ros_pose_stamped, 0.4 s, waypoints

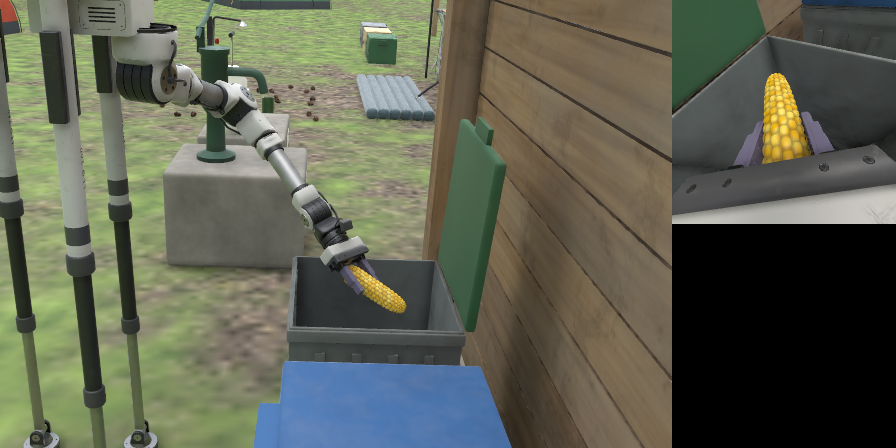R 739 2 632, 57 -59 -58, -72 -70 0, 48. Camera 599 -1521 1386, 4 93 -37, 100 -2 4
pose: {position: {x: 0.7391, y: 0.0015, z: 0.6316}, orientation: {x: 0.818, y: -0.345, z: 0.423, w: 0.180}}
gripper: {position: 0.0479}

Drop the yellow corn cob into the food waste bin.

pose: {position: {x: 0.7390, y: 0.0014, z: 0.6322}, orientation: {x: 0.816, y: -0.345, z: 0.427, w: 0.180}}
gripper: {position: 0.0879}
